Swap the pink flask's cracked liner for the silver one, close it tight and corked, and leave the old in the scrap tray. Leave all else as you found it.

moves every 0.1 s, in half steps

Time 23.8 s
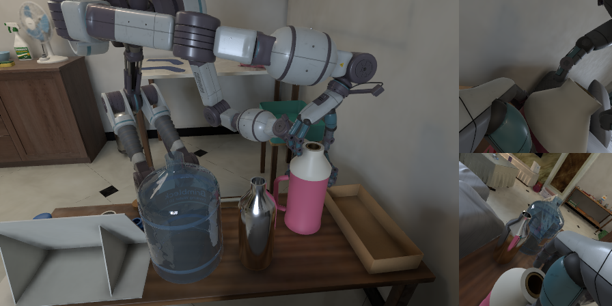C530 R556599425500600500404500473072t522510654i530603655m505601655e475523436 L560630429470534411405501532112t521511652i529378656m505380655e477628572

Rt500504500i500495500m500495500
Rt500504500i500495500m500495500
Rt500504500i500495500m500494500
Rt500499500i500495500m500494500
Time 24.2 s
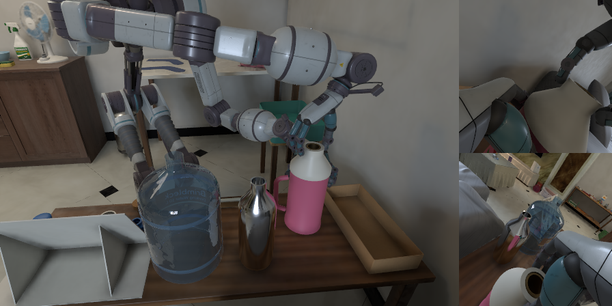C530 R556599425500600500404500473063t522514654i530598655m505596655e475523436 L560630429470534411405501532112t521511652i529378656m505380655e477628572

Ri500495500m500494500
Ri500499500m500494500
Rt500502500i500499500m500499500
Rt501515498i500491498m500496498
Rt502529496i500482497m501492497
Rt502538493i499476495m501487496
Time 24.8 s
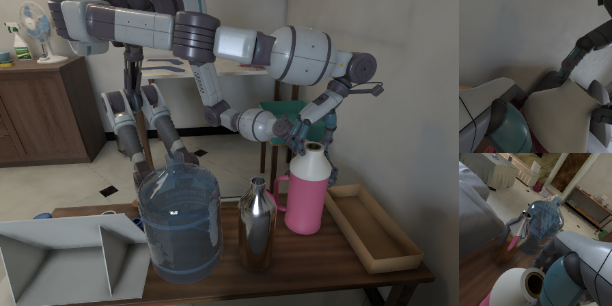C530 R556599425500600500404500473055t522516653i530593655m506590654e475523436 L560630429470534411405501532112t521511652i529378656m505380655e477628572

R500500500t502536493
R500500500500498500500t502538492i499474494m500485496
R500500500500492500500
R500500500500484500500e490502486
R500500500500478500500
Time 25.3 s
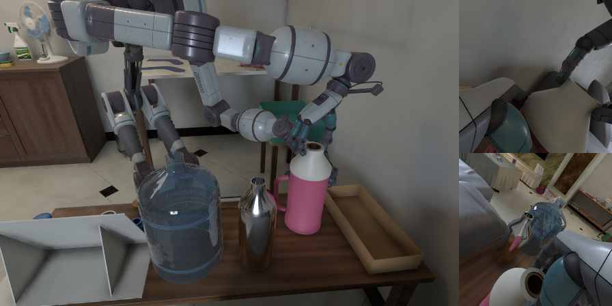C530 R556599425500600500405500468054t524516653i530592655m505588655e474523434 L560630429470534411405501532112t521511652i529378656m505380655e477628572

R500500500500474500500e486504479
R499500498498468501500
R499500498500462500500t495539491m502488496e483506470
R501500496500458500500
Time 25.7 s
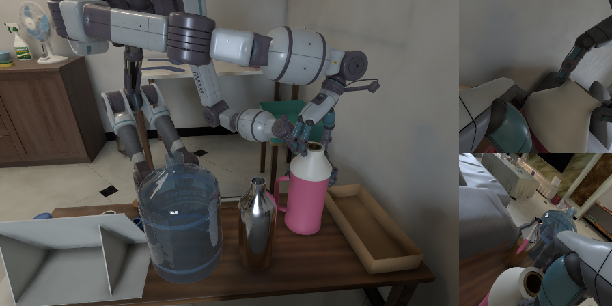C530 R556599425500600500413500450053t530516653i529593655m504586654e471524430 L560630429472534410405501531112t522511653i529378656m505380655e476628571

R501500498500458500500t490539491e480500468
R501500498500470500500
Rt489539491 Lt498468504i500518503m501515500
hold
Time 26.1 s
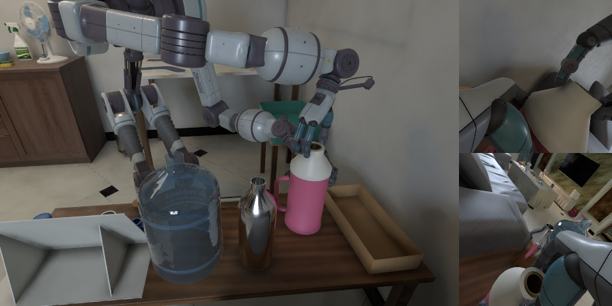C530 R556599424500600500424500435054t526516653i529593655m505588655e469524426 L560630429472534410405501531112t521511652i529378656m506380655e476628571

hold
R500500500500478500500e487502483
R500500500500456500500e473508464
R499500498499430498500e456514442
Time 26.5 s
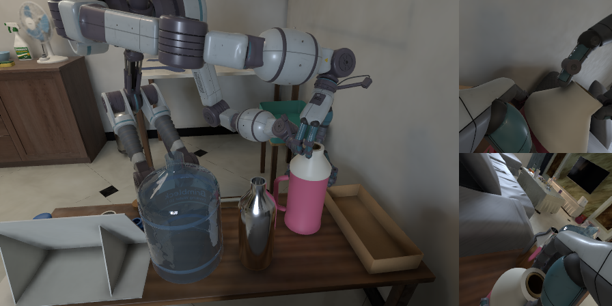C530 R556599424499600500430500428054t520516653i530592655m505589655e466525423 L560630429471534411405501531112t521511652i530378656m506381655e476628572

R500500500499410498500e444510429
R500500500500396500500t501537491m501485495e429518421
R502500499502390499500e417522416
R501498498502388499500
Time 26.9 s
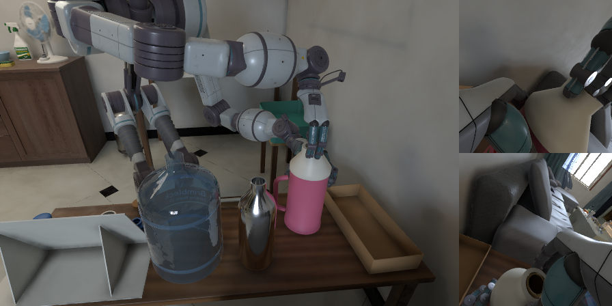C530 R557599424499600499486499401054t518517653i531592655m506590655e454528408 L560630429470534411405500532112t521512652i530378656m506381655e477628572

R501500498502386499500
R502498499502386499500t502538492e411476424
R501498502502388499500
R500500500504394499500e421482444
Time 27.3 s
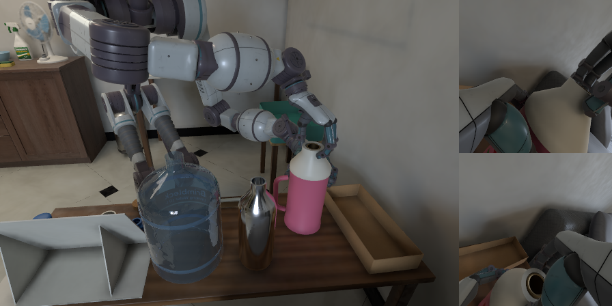C530 R558599423499600499569500427054t518516653i531592655m506590655e437524393 L560630429470534411405500532112t521512652i530378656m506381655e477628572

R500500500504398499500t503538492
R500500500504410499500e449486469
R500500500504422499500
R502500499504432499500
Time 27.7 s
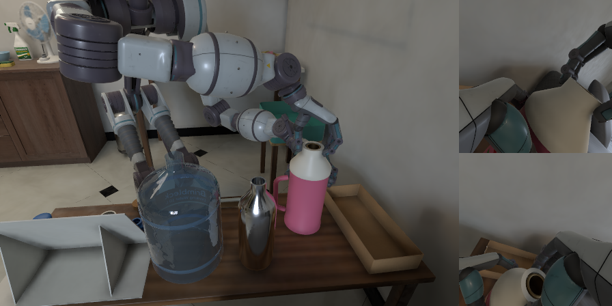C530 R558599424500600499599500483054t519516653i531592655m506589655e428521387 L560630429470534411405500532112t521512652i530378656m506381655e477628572

R502500499502436499500t504538492
R502500499502438499500
R502500499502438501500
R502500499502438501500
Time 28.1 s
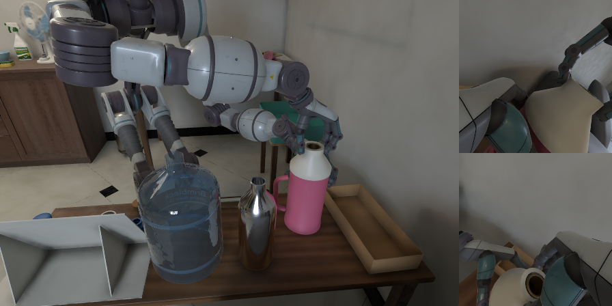C530 R558599424500600500596500527054t521516653i531592655m506589655e426524386 L560630429470534411405500532112t521511652i530378656m506381655e477628572

R502502499501438502500e519532515
R502502499500436500500
R502502501500432500500e538534529
R502502501501428502500
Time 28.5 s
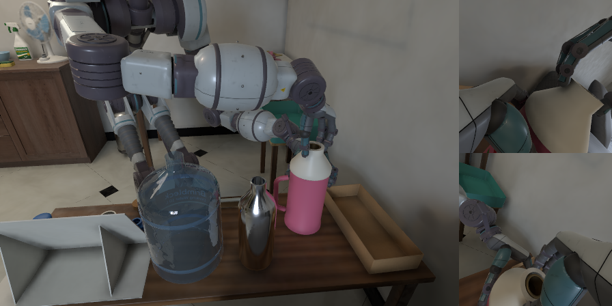C530 R558599425501600500574500567054t522516653i530592655m506589654e431531390 L560630429470534411405500532112t521511652i530378656m506380655e477628572

R502502501501418502500
R501502502501410502500e589514568
R501502502499400502500
R501502502497394503500
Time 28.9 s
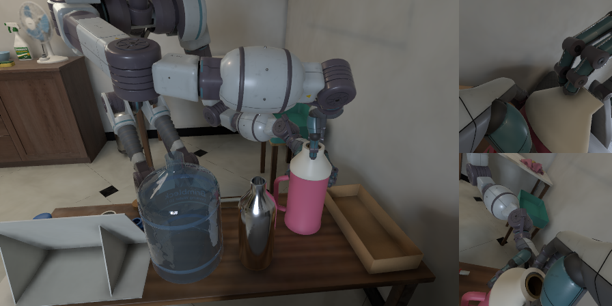C530 R558598425501600501530499595054t522516653i531592655m506589654e447535403 L560630429470534411405500532112t521511652i530378656m506380655e477628572

R499502502499392504500
R498502501497396505500
R499502502497412503500 Lt500468504m500515501
R499502502497430503500
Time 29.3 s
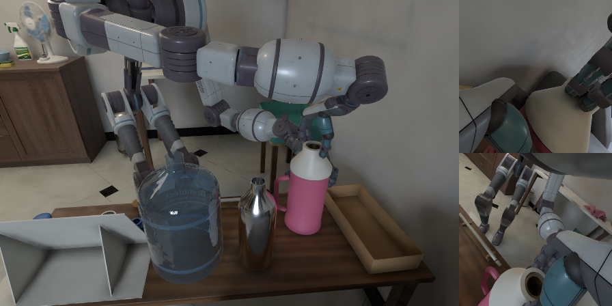C530 R558598426501600501453499588054t522516653i531592655m506589654e469531428 L560630429470534411405500532112t521511652i530378656m506380655e477628572

R498502501497456503500
hold
hold
R500500500498498501500t501535494i499478495m501488497
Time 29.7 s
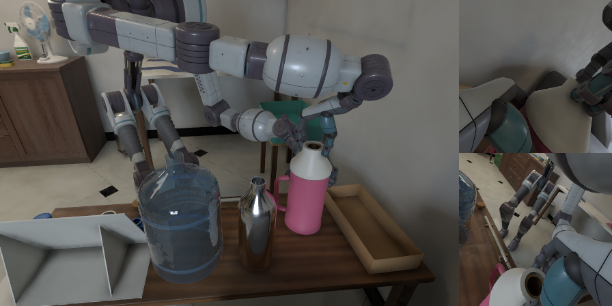C530 R557598426500600500437500577054t522516653i530592655m506589654e475529438 L560630429470534411405501532112t521511652i530378656m506380656e477628572

Rt500516498i499490498m500495498
R502500499t500499500i500500501m500499500
Ri500501500m500501500
R501500496
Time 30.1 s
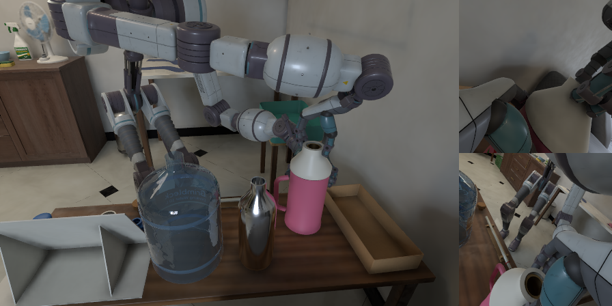C530 R557598426500600500436500577058t522514653i531594655m505590655e475529439 L560630429470534411405501532112t521511652i530378656m506380656e477628572

R500502492500504500500t499500500i500500499m500501500
R500502494500522500500t500499500i500501500m500501500
R501504496499544498500t500496500i500505500m500506500e454504414
R498504494499570498500t500495500i499509500m501512499
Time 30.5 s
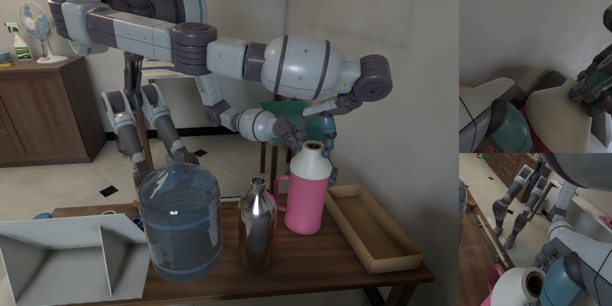C530 R558598425500600499448500585063t522513653i531597655m505594655e471530432 L560630429470534411405500532112t521511652i530378656m506380656e477628572

R497502497501590498500t500495500i499511499m501515499
R498498499503604497500t500499500i499506499m500509499e380528360
R498496501503610497500t500501500i500501500m500502500
R498496501503608497500t500502500m500498500e374512391
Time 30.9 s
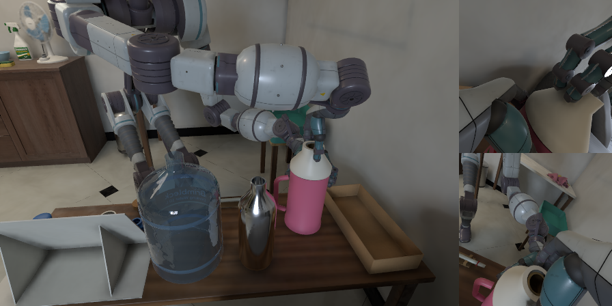C530 R558599424499600498504502600078t522509653i530607654m506607654e450534406 L560630429470534411405501532112t521511652i530378656m506380656e477628572

R499496502505602494500e387492408
R499496502505592494500i500499500e408470427
R499498502505580494500 Lt501468504
R499498502503572495500e449452461
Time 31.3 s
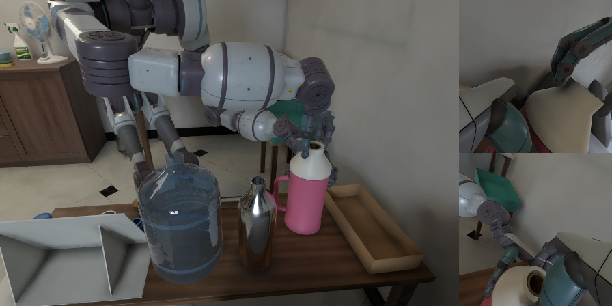C530 R557599424498600499567502574074t522510653i530605655m506605654e432529391 L560630429470534411405501532112t521511652i530378656m506380656e477628572

R499500502501568498500
R499496502501562498500
R499500502501558498500
R498498501501556498500e485472490
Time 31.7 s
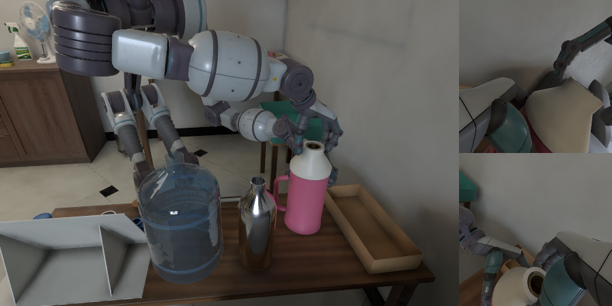C530 R557599425499600500593501536074t522510653i530605655m506605654e428517387 L560630429470534411405501532112t521511652i530378656m506380656e477628572

R499500502501556498500e488514493
R499502502500562500500e491556498
R502498501499568498500e495580506
R502498501499574498500e503600516
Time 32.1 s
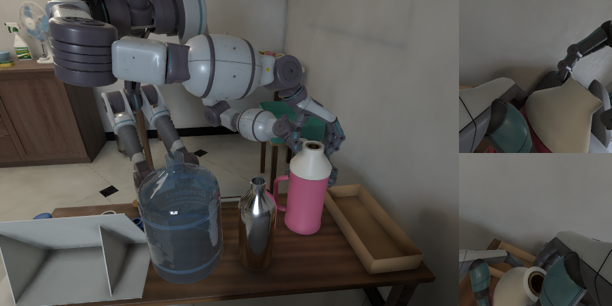C530 R557599425500600501599501488074t522510653i530605655m506605654e426525386 L560630429470534411405501532112t521511652i530378656m506380656e477628572

R502498499498584499500e523586529
R502500499498596501500
R502498501498606501500e571528550
R501500504498610501500
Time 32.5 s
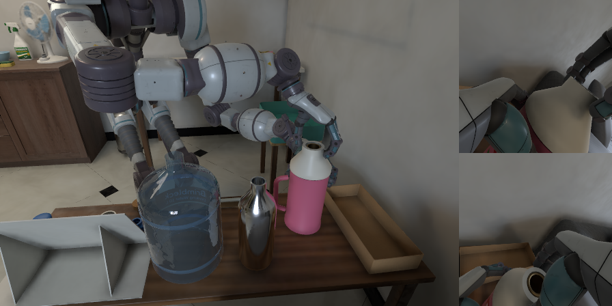C530 R557599424501600502571501430074t522510653i530605655m506605654e433538393 L560630429470534411405501532112t521511652i530378656m506380656e477628572

R501500502497612503500e593520575
R500502500499614502500e597506582
R501502502499614504500e600476583
R501502502497614505500e596460584
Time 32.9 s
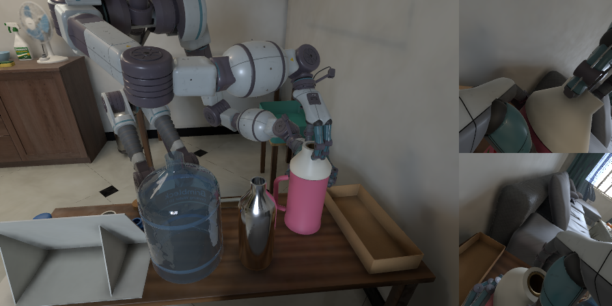C530 R557599424502600502499502400074t522510653i530605655m506605654e451539408 L560630429470534411405501532112t521511652i530378656m506381656e477628572

R500498500497612505500e592458587
R498500501499612504500t500502500i500499500m500499500e584446586
R498500501501610504500t500505500i500495500m500495500e580434587
R498498501499606502500e572438587
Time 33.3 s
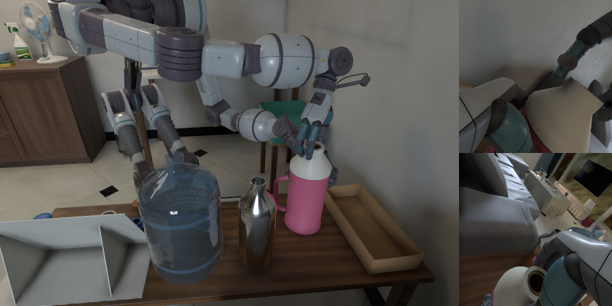C530 R557599424501600500428501431071t522512653i530603655m506604654e467529425 L560630429470534411405501532112t521511652i530378656m506381656e477628572

R500496500501588502500t499505500i500495500m500495500e554460576
R500494500501564502500t499504500i500495500m500495500e536478560
R498496501502536501500t500504500i500495500m500495500
R499498502t500504500i500495500m500495500
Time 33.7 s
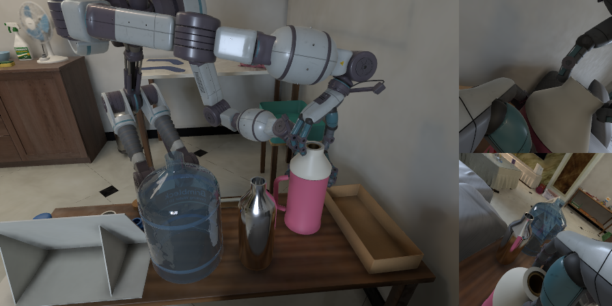C530 R557598424500600499404500472060t521517653i530597655m506597654e475524436 L560630429470534411405501532112t521511652i530378656m506381656e477628572

Rt500499500i500501500m500495500 Lt502468504m499515500
Rt500504500i500497500m500499500
Rt501519497i499488498m500496499
Rt502532494i499479496m500491498
Rt503536492i499476495m500488497
Rt503537491i499474494m500486496
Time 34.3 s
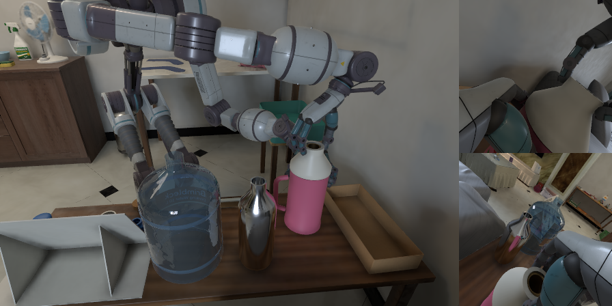C530 R557598425500600500404500473055t521520653i530595655m506595654e475524437 L560630429470534411405501532112t521512652i529378656m505381656e477628573

R501500502500498500500m500487497
R500500500500484500500
R500500500500462500500m501487497e487498469
R500500500500436500500e472502448
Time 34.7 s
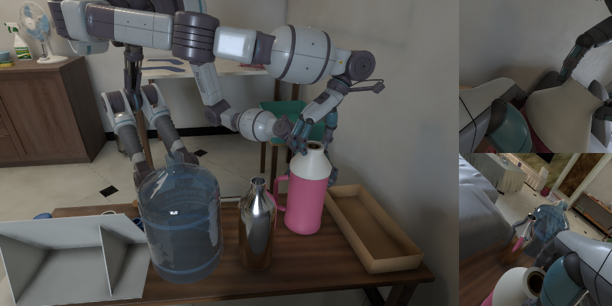C530 R557598425500600500408500461054t522520653i529596654m505594654e474523434 L560630429470534411405501532112t521512652i529378656m505381656e477628572

R501500502500414500500e457506431
R501500502500398500500e445506420
R501500502500390500500e437512414
R501498502500388500500e428516413
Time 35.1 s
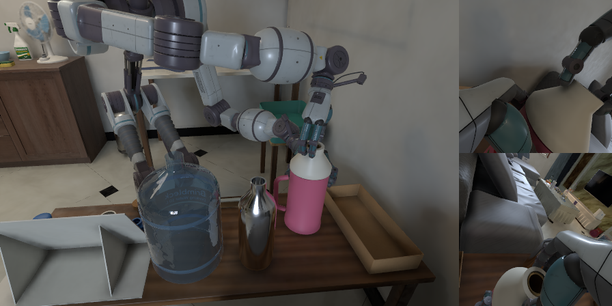C530 R558598425500600500453500412054t522520653i529596654m505595654e463525419 L560630429470534411405501532112t521512652i529378656m505381656e477628572

R499498502500388500500e418524412
R499498502500388500500t501536491e413524415
R499498502501388498500
R499498502501386498500
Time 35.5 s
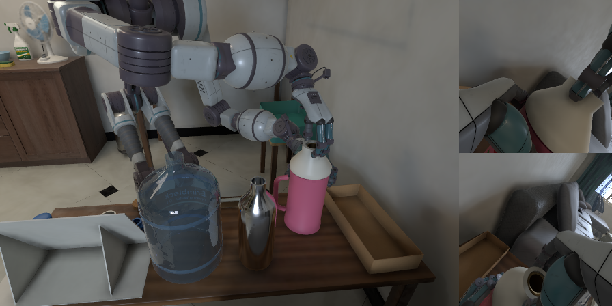C530 R558598425499600500530500405054t522520653i529596654m505595654e447528402 L560630429470534411405501532112t521512652i529378656m505381656e477628572

R498498501501386498500
R498498501502390499500e415486439
R498498501502396499500
R500498500503408497500e444484464
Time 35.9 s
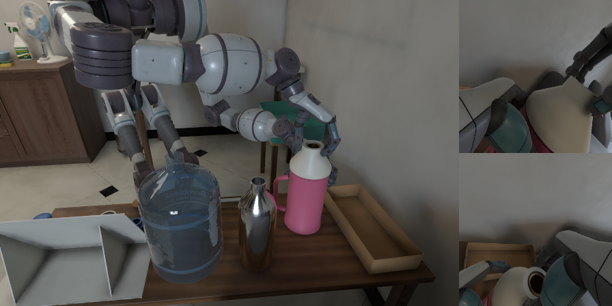C530 R557598425499600498589500454054t521520653i529596654m505595654e431525389 L560630429470534411405501532112t521512652i529378656m505381656e477628573

R500498500504420499500
R500498500504430499500
R500500500504434499500 Lt500467504i500517503m500514500
R499498498504436499500
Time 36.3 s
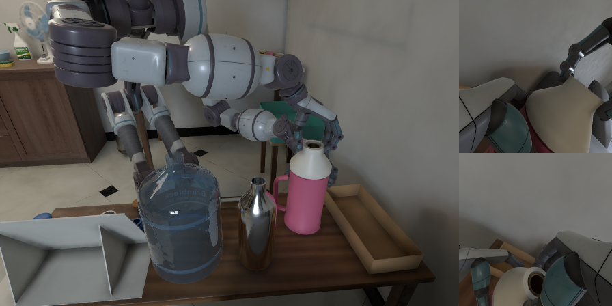C530 R557598425500600499600500499054t521520653i529595654m505595654e425523386 L560630429470534411405501532112t521512652i529378656m505381656e477628573

R501498498502438499500
R502498499500440500500
R500500500500438500500e517532514
R500500500500434500500e527528519
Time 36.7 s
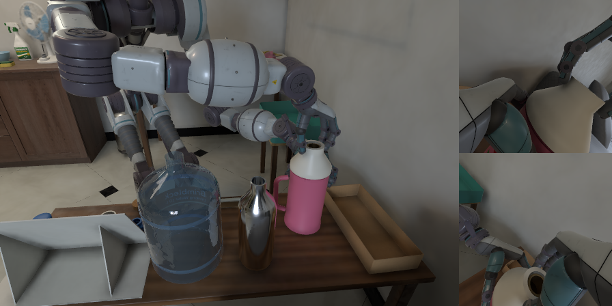C530 R557598425500600500588500547054t521520653i529595654m505595654e427528387 L560630429470534411405501532112t521512652i529378656m505381656e477628572

R502500499500432500500
R502500499501426502500
R502500499501416502500e572524552
R502500499501408502500t500537491
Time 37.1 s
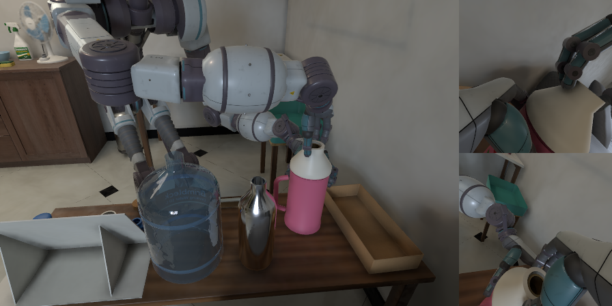C530 R557598425500600500559500581054t522520653i529595654m505594654e436535394 L560630429470534411405501532112t521512652i529378656m505381656e477628572

R502500499499398502500
R501500502499392502500e623484608
R501500502499392502500
R502500499497396503500
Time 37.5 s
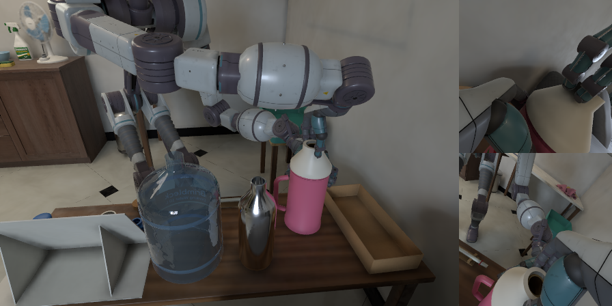C530 R557597425502600501482499598054t520520653i530595654m505595655e458533414 L560630429470534411405501532112t521512652i529378656m505381656e477628572

R500500500495412506500
R501498502495432506500
R498494501495460504500
R498490501495482504500
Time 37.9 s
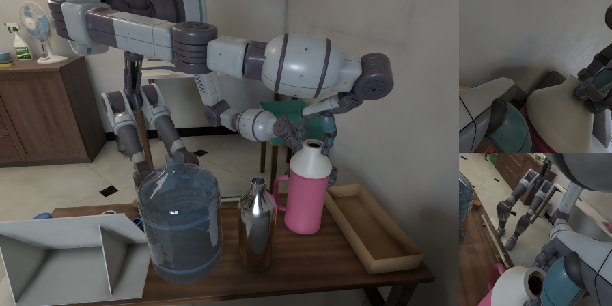C530 R558597425501600502439499579054t520520653i530595654m505595655e474529435 L560630429470534411405501532112t521512652i529378656m505381656e477628572

R497488497
R499486498
R500488500
hold
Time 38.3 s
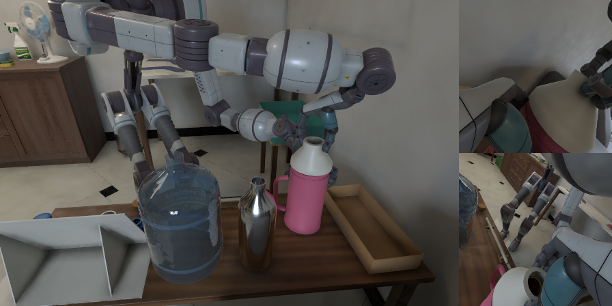C530 R557595425500600500436500577054t519520653i530595654m505595655e474528436 L560630429470534411405501532112t521512652i529378656m505381656e477628572

hold
R499500498t504536491i500475495m501486496
Lt501473505i500515503m500512501
R500492500t503532493i499478496m501488497 Lt500489502i500506501m500505500
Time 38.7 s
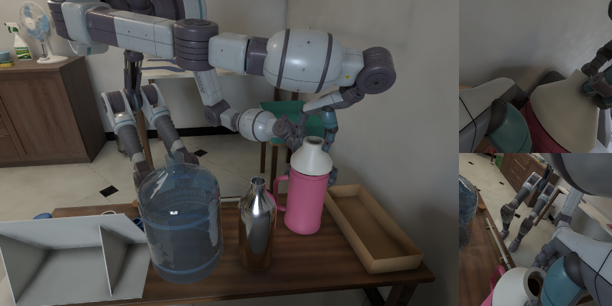C530 R557594425500600500436500577054t519520653i531595655m506595655e474527436 L560630429470534411405501532113t521512652i530377656m505381656e477628572

R500484500t503529494i499480496 L500498500t500499500i500501500m500499500
R499472498t503528494m500489497 Lt500500501i500499500
R500462500t503527495i499481497 Lt500500501m500499500
R500448500t503526495i499482497m501490497e491468482 Lt500499500m500499500
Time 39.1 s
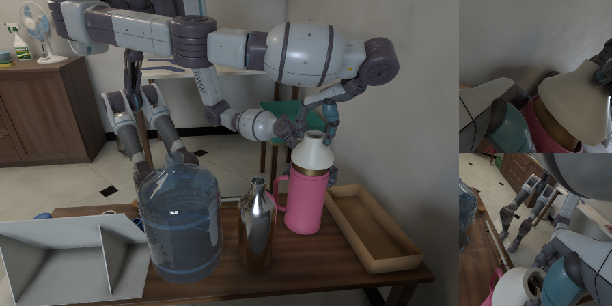C530 R557588425500600500436500577055t520520653i530595655m505595654e473525434 L560630429470534411405501532119t520515651i530374655m505379656e477628572

R500438500e491462482 Lt501499500i500501500m500498500
R499422498502504499500i499483497e489458478 Lt501503499i500496498m500493500
R500408494503508497500t502525496m500491498e488454472 Lt502506497i500487494m500488497
R504414463505526490500 L503496512t502509495i501482491m500486495
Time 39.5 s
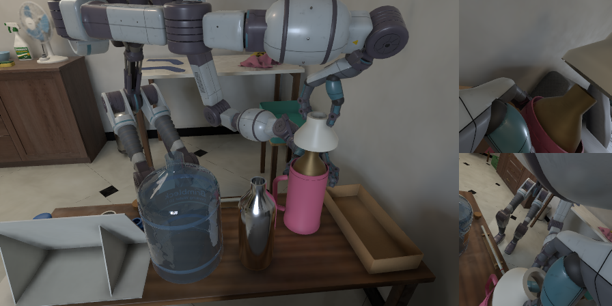C530 R558571424501600500439500579055t520519653i530595655m506594654e471517429 L560629429470534411405500532119t522519649i529370653m505369654e477628572

R510432428508546483500 L508490529t500509494i501480488m500487493
R511468395510562478500 L519482557i500490492m500490494
R511498382509568474500 L527472578t499502498i500503501m501502501
R506518379506572471500e395526383 L533458592506498498500t500497502i500512508m501509505
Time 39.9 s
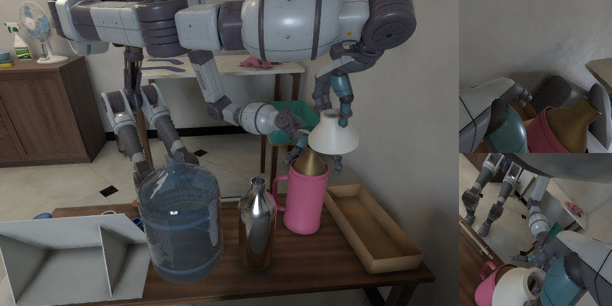C530 R561566403517599502479502598055t520519653i530595655m505594654e461514414 L564625442470535411405500532119t521526644i530359647m506362650e479626582

R504520380504570470500 L528444590512496497500t500493505m500512506
R498520382501568468500 L513428559524490495500t500490506i500510505m500511503e483504499
R496522387499568467500 L497416518536484494500t500491505i500509504m500511502e481520443
R494518395495562470500 L480406481544478493500t501491503i500510502m500511500e500524400
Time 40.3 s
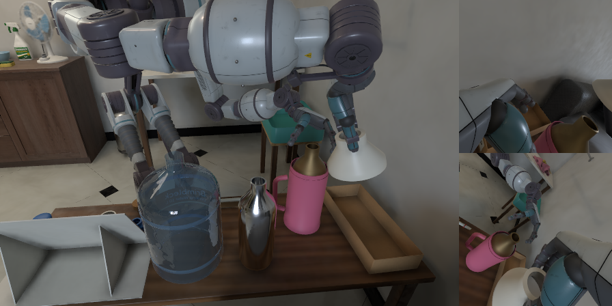C530 R562569380534593489527502596055t520519653i530595655m505594654e438520394 L567611452479551417403498523119t521516651i530372654m506377655e478625583

R492516410494556473500 L472396460550474492500t501491503i500509501m500511500e537514377
R496508438494542479500 L467394451550470494500t500489502i500509500m500510500
R496506464495530485500 L464396450548470494500t500489501i500508500m500510500e592482360
R499504482497518490500 L461410447546470495500t500489500i500509500m500510500e602466359
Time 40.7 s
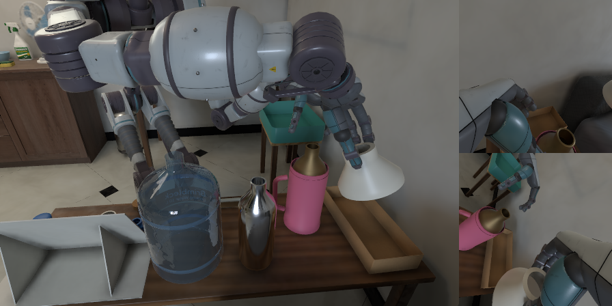C530 R561570368540589476551500586055t520519653i530595655m505594654e423524385 L561594444494574433400497505098t521505654i530384655m506389655e488626558

L462426440546470495500i500510500m500505500e595456349
L466454441539474497500t500495499i500505500m500504500e566458362
R499502498499500498500 L480488452527482498500t500494500i500505500e532472411
L492512471515492500500i500504500e509488460
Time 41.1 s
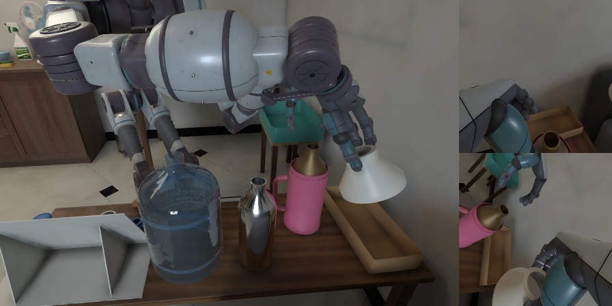C530 R561571366541588474554499584055t520519653i530595655m505594654e421525384 L555585434507589456401501485080t522494653i530393655m506395654e502619533

L499512488t500496500e500496487
Lt500496500e501498498
Lt500496500
Lt500496500i500503500m500502500
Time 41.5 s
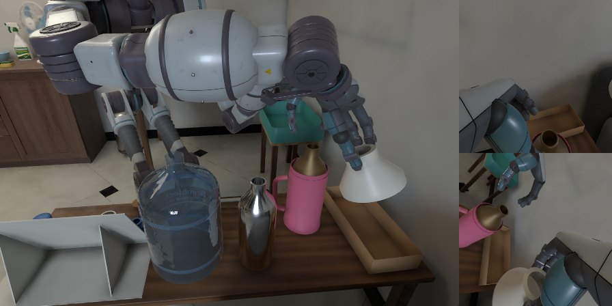C530 R561571367541588474554500584055t520519653i530595655m505594654e420525384 L555586433507590457401501486074t522490653i530396655m506396654e502619532

Lt499500500i500501500m499500500
Lt500499500i500501500m500501500
L504512493t500496500i500503500m500504500
L508528485499498502500t500493500i500505500m500505500
